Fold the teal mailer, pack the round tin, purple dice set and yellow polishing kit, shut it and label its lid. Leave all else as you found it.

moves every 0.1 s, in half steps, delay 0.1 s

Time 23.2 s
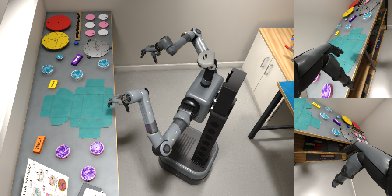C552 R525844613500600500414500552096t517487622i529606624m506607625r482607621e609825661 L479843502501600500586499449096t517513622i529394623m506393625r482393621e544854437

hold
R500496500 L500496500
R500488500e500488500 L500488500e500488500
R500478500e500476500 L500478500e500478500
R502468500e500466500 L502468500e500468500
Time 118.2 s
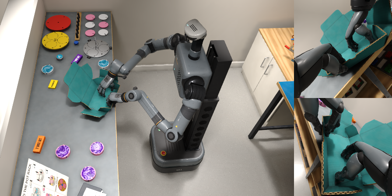C552 R452881560499600500425499433059t516508623i527582625m506583624r484583621e528841644 L463874533470595507592531478000t517465624i524450625m506447624r487449622e564858465

Rt501504500 Lt504469486i499516493m500505497r500506497
Rt501505500i500499500 Lt504469486i499517492m500505498r501507497
Rt501504501
hold
Rt501503500i500499500
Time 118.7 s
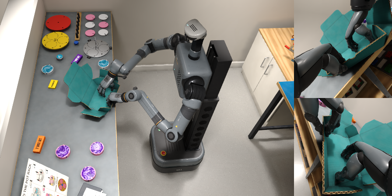C552 R452881560499600500425499433059t516508623i527583625m506583624r484583621e528841644 L463874533470595507592531478000t517463624i524449625m506449623r487449622e564858465

hold
Rt501504500
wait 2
Rt501503501 L496504499
Ri500501500
hold
Ri500500501
Rt501504500i500499500
R501528504
R501516504t500502500i500501500m500501500r500501500 Lt505470486r501508496
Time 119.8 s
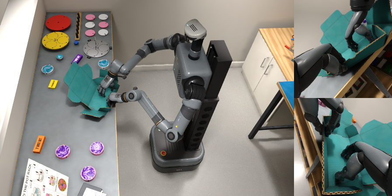C552 R452881560499600500425499433059t516508623i527582625m506583624r484583621e528841644 L463874533470595507592531477000t517463624i524449625m506449623r487449622e564858465

R501504504t500501500i500502500m500502500r500502500
R500490502t500500501i500502500
R502484500500498500500 L504504499500496500500
R509486496500492500500t500499500 L516504500500490500500
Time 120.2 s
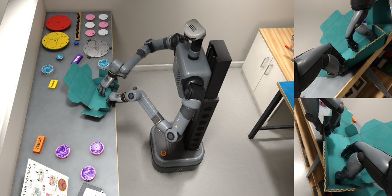C552 R452880561500600500425500434060t516509623i527585625m506585624r484585621e529841645 L463874533470595507592531477000t517463624i524449625m506449623r487450622e564859465

R516496494500486500500 L529502501500486500500
R518498492500482500500 L537502501500482498500
R523500491500482500500 L541502502502480499500
R523500489500480500500 L543504502500478500500
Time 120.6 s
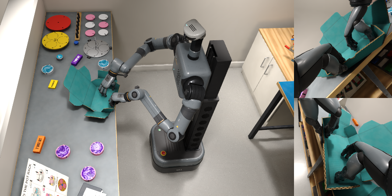C552 R455878560500600500432500427061t516508623i527585625m506585624r484585621e528840646 L468874533469595504594531486000t517463624i524449625m506449623r487450622e568861467

R523502489500478500500 L543502500500478500500
R521500489500478500500 L541504502500478498500
R521500491500482500500 L538504503500480498500
R516500492500484500500 L532504504500484498500e516506512
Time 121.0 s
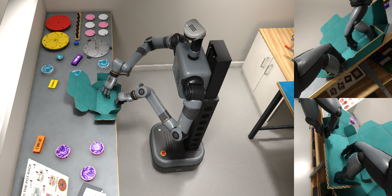C552 R460878557500600500444500417061t516508623i527585625m506585624r484585621e528838647 L477874533469595500595531502000t517463624i524449625m506449623r487451621e575865472

R512500493500488500500 L522502501500488500500
R505500495
hold
L500502500500500498500
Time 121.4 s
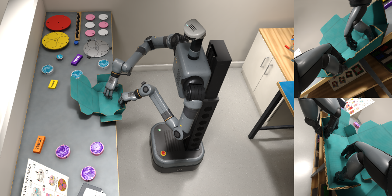C552 R462878556500600500451500413061t516508623i527585625m506585624r484585621e528838648 L482874534468595497594532510000t517463624i524449625m506449623r487451621e577866474

hold
hold
R506500499500504500500 L501502496500504500500
R511500498500508500500 L504502493500508500500
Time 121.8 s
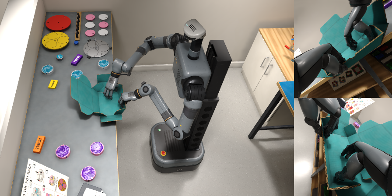C552 R462878556500600500451500413061t516508623i527585625m506585624r484585621e528838648 L482874534469595497595531510000t517463624i524449625m506449623r487451621e577866474

R513500499500510500500 L506502491500510498500
R513500499500508500500 L506502493500508498500
L503502495500506500500
R502502500500502500500 L500502498
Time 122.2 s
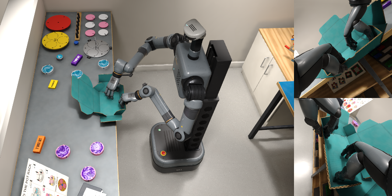C552 R465878556500600500446500416061t516508623i527585625m506585624r484585621e530839649 L483874532469595498595531503000t517463624i524448625m506449623r487451621e579865470

R500500500
hold
hold
R500514500
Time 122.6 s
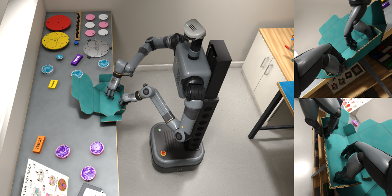C552 R465878556500600500445500416061t516508623i527585625m506585624r484585621e530839649 L483874532469595499595531503000t517463624i524448625m506449623r487452621e579864470

R500526500
R500532500
R500530500
R500532502m500502501
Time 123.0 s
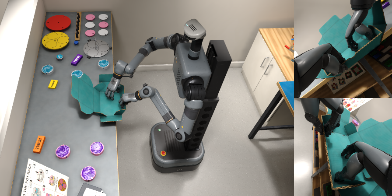C552 R465881555499600499445499416061t516507623i527584625m506584624r484585621e531840648 L483874532469595499595531503000t517463624i524448625m506449623r487452621e579864470

Rt501502500
Rt501503501
R501532504i500503501m500504502
Rt501504501 Lt503477491i499515494m500503498r500504498
Rt502504501i500504501m500505502 Lt501492498i500505499m500501500r500501499
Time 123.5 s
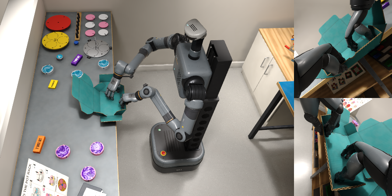C552 R465881555498600499445498416061t516506624i527583625m506583624r484585621e531840648 L484874532469595499595531502000t517463624i524448625m506449623r487451621e579864469

Rt502504500i500504500 Lt500501500i500499500m500499500r500499500
Rt502504500m500506501 Lt500501500i500499500m500499500r500499500
Rt502504500i500505499 Lt500501500i500498500m500498500r500498500
Rt502505500m500506501 Lt500501500i500498500m500497500r500498500
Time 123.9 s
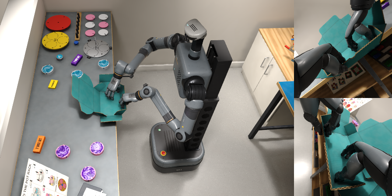C552 R465881555498600499446499416061t516507623i527584625m506584624r484585621e531840648 L484874532469595499595531503002t517465624i524446626m506448623r487450621e579864469

Lt500505499i501491500m500494500r499493500
Rm500506502 Lt500511499i501487499m500488501r499485500
Lt500514499i501486500m500484501r498480501
Rt502506501i500500501m500507502 Lt500512500i501487499m500487501r499487500
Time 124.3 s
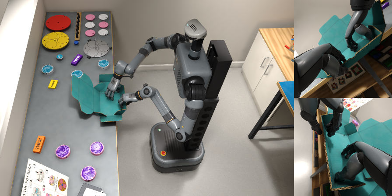C552 R465881555498600500446499416063t516507623i527588624m506584624r484585621e531840648 L484874532469595499595531503019t517472623i525436625m506438624r486439621e579864470

Ri500499501 Lt500506500m500491501r499491500
Rt503506501i500498500 Lr500495499
Rm500508502 Lm500497500
Rt501505500i500499500m500502501
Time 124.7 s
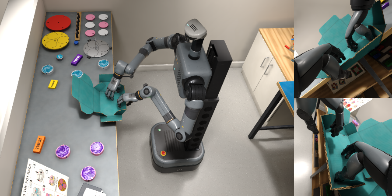C552 R465881555498600500446499416062t516507624i527588625m506584624r484585621e531840648 L484874532469595499595531503038t517481623i526426624m506427625r485426621e579864470

Rt501508500i500498500m500499500
Rt501509500i500498500
Rt501508500
Rt501508500m500500501
Rt501507500i500499500
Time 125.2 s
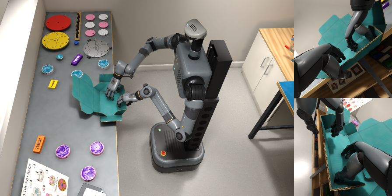C552 R465881555498600499445499416062t516506624i527586624m506583624r484585621e531840648 L484874532469595499595531503039t517481623i526426624m506425624r485425621e579864470

Rt501506500i500500501m500501501 L496496499
Rt501505500 L500488500
Ri500501500 L504476501
Rt501504501 L506468499
L509462498
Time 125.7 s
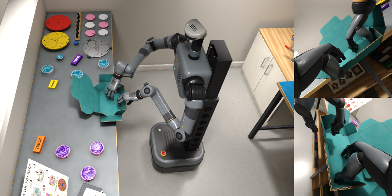C552 R465881555498600499445498416062t516506623i527586625m506583624r484585621e531840648 L485871532469595499595531503039t517481623i526426624m506425624r485425621e579865470

Rt501504500 L508464500
Rt501505500 L502478500
Rt501507500i500500501m500501501
hold
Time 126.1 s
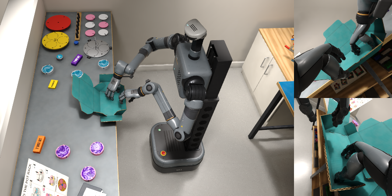C552 R465881555498600499445499416062t516506623i527586624m506583624r484585621e531840648 L487863532469595499595531503039t517481623i526426624m506425624r485425621e577865471

Rt501505500
R500530502i500501500 L494502499t500503500i500497500m500497500r500497500
R500516502t501504500m500502500r500501500 L485498494501498496500t500509500i501491500m500491500r499491500
R496502499503496497500t501502501m500503501r500502500 L475492492501496494500t500514500i501487500m500487500r499487500
R486494490500488498500t501499501m500503501 L474490490502496492500t500517500i502484500m500484500r499484500
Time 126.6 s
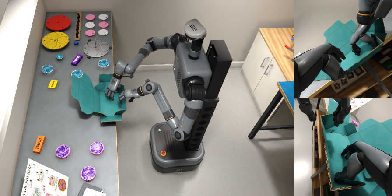C552 R465881555499600499445499416062t516507623i527587625m506584624r484585621e531840648 L486863532470595499595530503046t517484623i526422624m506422624r485422621e576865472

R479490485500482500500t500499500 L476490490502496492500t500517500i502483500m500483500r499486500
R486500488500488500500 L479494487502494490500t500517499i502484500m500483500r498483500
R497516495 L477496484503492488500t500517496i502484497m500483498r499485498
R500526500 L477498486501492488500t500515494i502484493m500484495r499485496
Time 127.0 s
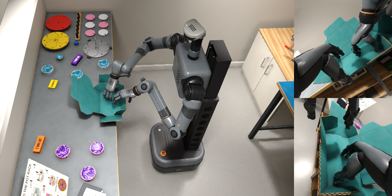C552 R462880553500600500453500412064t517507624i527587625m506587625r484587621e527838646 L481861529476597499597524507089t517506623i528400625m506401625r483402621e571865475

R501532502 L475500486501492486500t500518492i502484490m500484492r499486493e467492511
Rm500502500 L473500485501492486500t500518488i502485489m500482487r498480487e467492509
R501534504 L471502485503492488500t500515489i502487490m500488491r499486490
Rm500503501 L471502485502494490500i501491493m500491493
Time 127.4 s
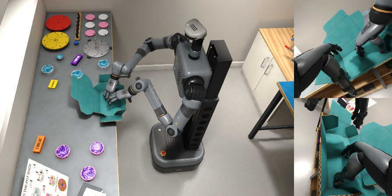C552 R462881553499600500453499412064t516505623i527587625m506585624r484587621e527839645 L477860526486599499598514513096t517528615i531380615m506379616r481381613e564863477

Ri500501500 L473502485502496490500r500495496
Rt501502501m500504501 L472502487500496492500
L470502487499496494500m500499499
L468502486501496494500
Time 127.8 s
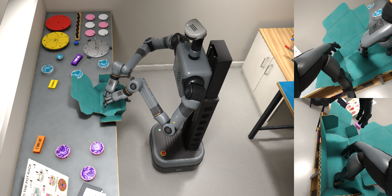C552 R462881553499600500453499412064t517505623i527587625m506586624r484587621e527839645 L472860523493600500598507517096t517536607i532372608m506371609r480371606e559862479

Rt501502501m500505501 L470504487501496494500
L470502487501496494500
Ri500501500 L472504487501496494500
Rm500505501 L473506485502496492500
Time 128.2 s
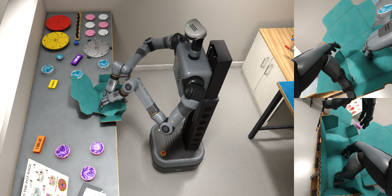C552 R462881553499600500453500412064t517506624i527587625m506586624r484587621e526839645 L466860520497600501598503520096t517536607i532371608m506370609r480370605e554860481

Rt501502500m500506501 L473508485500496490500
L472512487501494488500
L474516488503492488500
Rm500506501 L481520491502494492500
